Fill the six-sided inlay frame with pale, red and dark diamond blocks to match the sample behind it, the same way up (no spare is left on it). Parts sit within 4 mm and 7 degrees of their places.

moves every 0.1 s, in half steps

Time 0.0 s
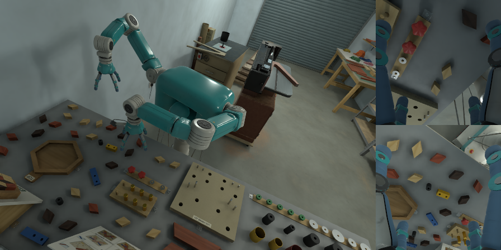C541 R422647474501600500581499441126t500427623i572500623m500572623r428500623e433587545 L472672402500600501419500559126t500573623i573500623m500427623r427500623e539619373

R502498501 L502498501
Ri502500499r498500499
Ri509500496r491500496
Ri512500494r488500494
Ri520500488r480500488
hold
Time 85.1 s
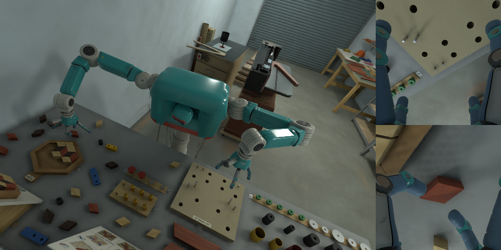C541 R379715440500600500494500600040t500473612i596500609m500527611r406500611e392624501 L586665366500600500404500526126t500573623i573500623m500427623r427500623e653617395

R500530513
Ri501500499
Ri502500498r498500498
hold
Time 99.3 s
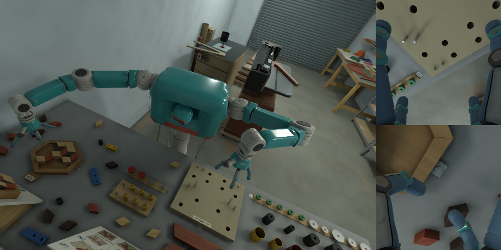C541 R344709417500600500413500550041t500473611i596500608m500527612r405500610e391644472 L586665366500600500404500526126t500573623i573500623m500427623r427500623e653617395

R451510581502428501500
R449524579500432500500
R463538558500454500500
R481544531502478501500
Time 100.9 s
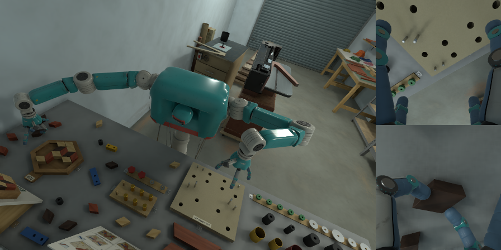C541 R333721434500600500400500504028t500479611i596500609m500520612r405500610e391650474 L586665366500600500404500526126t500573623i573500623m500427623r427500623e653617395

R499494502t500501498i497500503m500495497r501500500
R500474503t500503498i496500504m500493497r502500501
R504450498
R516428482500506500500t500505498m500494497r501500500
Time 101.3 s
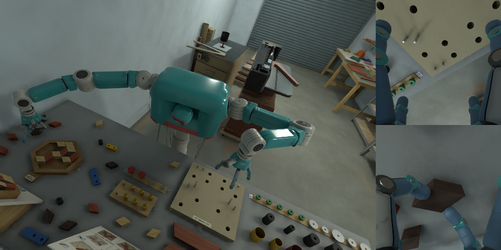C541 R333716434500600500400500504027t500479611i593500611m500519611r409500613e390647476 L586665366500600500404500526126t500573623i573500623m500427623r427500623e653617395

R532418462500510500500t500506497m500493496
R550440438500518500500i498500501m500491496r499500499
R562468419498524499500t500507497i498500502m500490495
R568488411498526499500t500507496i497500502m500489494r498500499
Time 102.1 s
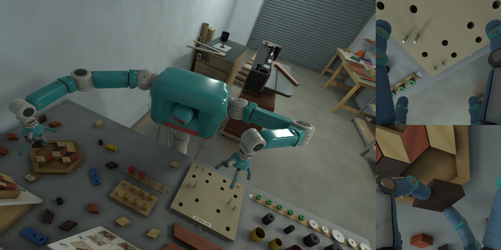C541 R358705402500600500406500535027t500479612i587500616m500519612r412500615e392643466 L586665366500600500404500526126t500573623i573500623m500427623r427500623e653617395

R522534471500508500500t500511493i496500503m500484490r505500503
R509522492i495500503m500484489r506500504
R503506500
Rt500512492i498500501m500482488r505500503
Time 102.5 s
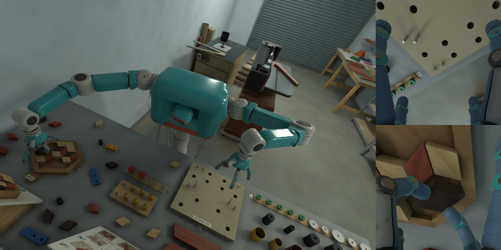C541 R361710398500600500408500538026t500479612i581500620m500519612r417500618e394646462 L586665366500600500404500526126t500573623i573500623m500427623r427500623e653617395

Ri498500501
Ri506500496r495500497
Ri508500495r492500495
Ri509500494
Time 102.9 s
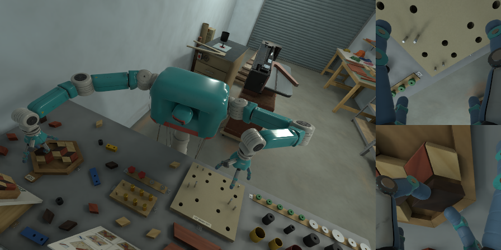C541 R361710398500600500407500538026t500479612i584500618m500519612r415500617e394646462 L586665366500600500404500526126t500573623i573500623m500427623r427500623e653617395

Ri509500494r495500496
Ri508500494r496500496
Ri507500494r495500496
Rr493500494
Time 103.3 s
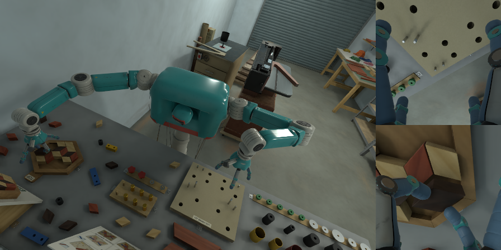C541 R361710398500600500407500538026t500479612i593500611m500519612r410500613e394646462 L586665366500600500404500526126t500573623i573500623m500427623r427500623e653617395

Ri505500495r492500493
hold
hold
hold
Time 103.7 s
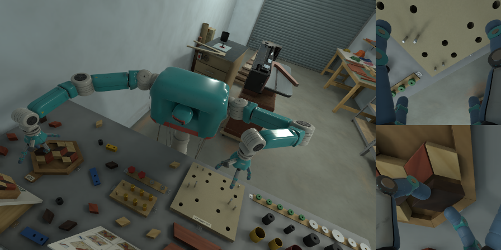C541 R361710398500600500407500538026t500479612i597500607m500519612r403500607e394646462 L586665366500600500404500526126t500573623i573500623m500427623r427500623e653617395

R499500502
R499504502
R502508501
R502508501
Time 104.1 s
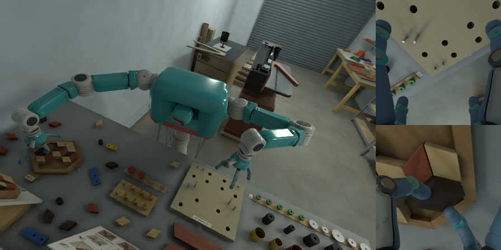C541 R361711398500600500407500538026t500479612i597500607m500519612r403500607e394646462 L586665366500600500404500526126t500573623i573500623m500427623r427500623e653617395

R503506500
R503504500
R503506500
R502506501
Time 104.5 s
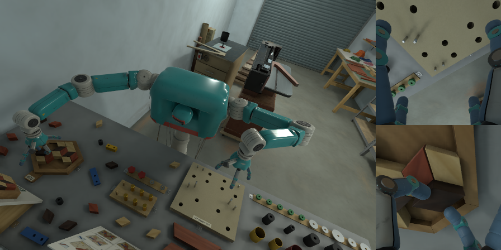C541 R361713397500600500407500538026t500479612i597500607m500519612r403500607e394647462 L586665366500600500404500526126t500573623i573500623m500427623r427500623e653617395

R500506500
R500508500
R500508500
R500508500
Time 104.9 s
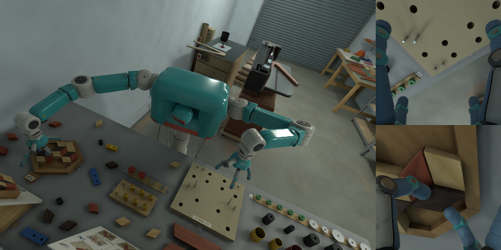C541 R361715397500600500407500538026t500479612i597500607m500519612r403500607e395648461 L586665366500600500404500526126t500573623i573500623m500427623r427500623e653617395

hold
R500498503
hold
hold
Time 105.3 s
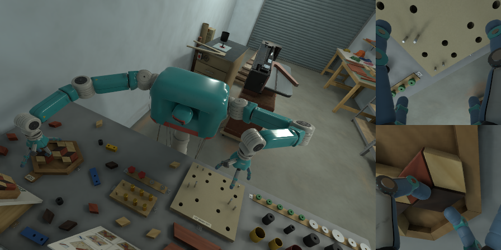C541 R361716397500600500407500538026t500479612i597500607m500519612r403500607e395649461 L586665366500600500404500526126t500573623i573500623m500427623r427500623e653617395

R500498500t500509495m500487492
Rt500503499i501500500m500496498
R502498501t500499500i499500500m500501500r501500500
Rt500497500i499500500m500502500r501500500
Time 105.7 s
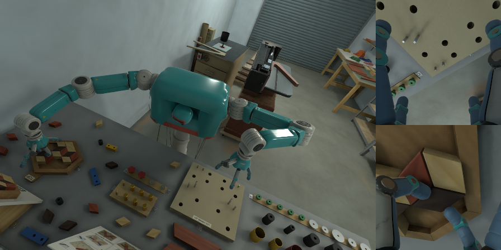C541 R361716397500600500407500538027t500479612i598500607m500519612r403500607e395649461 L586665366500600500404500526126t500573623i573500623m500427623r427500623e653617395

Rt500496500m500504500r499500499
R499494502t500495500i501500499m500506500r497500498
R499484502t500495500i503500499m500506500r499500499
R498472509t500497500r499500500
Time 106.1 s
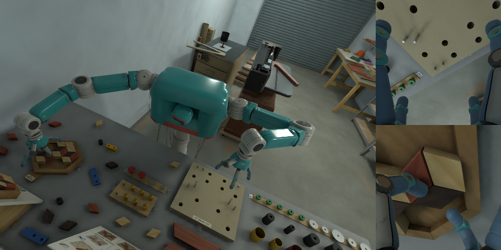C541 R361715397500600500407500538037t500474612i596500608m500524612r403500607e394648461 L586665366500600500404500526126t500573623i573500623m500427623r427500623e653617395

R492462537500504500500
R484460571500508500500i499500501r500500501
R474472596500512500500t500501499r501500501
R471488609500514500500
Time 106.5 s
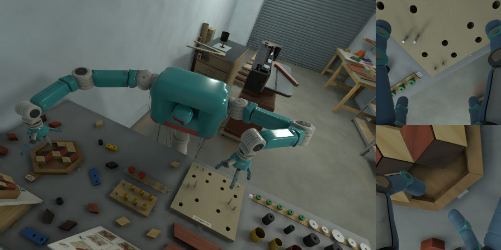C541 R357708411499600500410499543040t500473612i596500608m500526612r403500608e390642475 L586665366500600500404500526126t500573623i573500623m500427623r427500623e653617395

R470496611498516499500
R470498611498518499500
R470498611500516500500
R470500611500516500500
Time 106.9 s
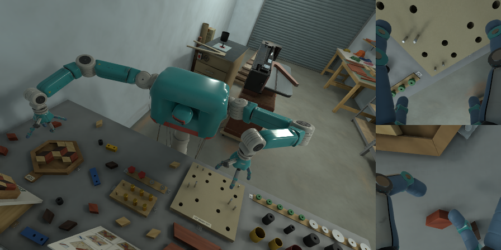C541 R351709435500600500416500554040t500473611i596500609m500527612r404500609e389633493 L586665366500600500404500526126t500573623i573500623m500427623r427500623e653617395

R471514604500514500500
R474530593500510500500
R482540562500506500500
R491540528
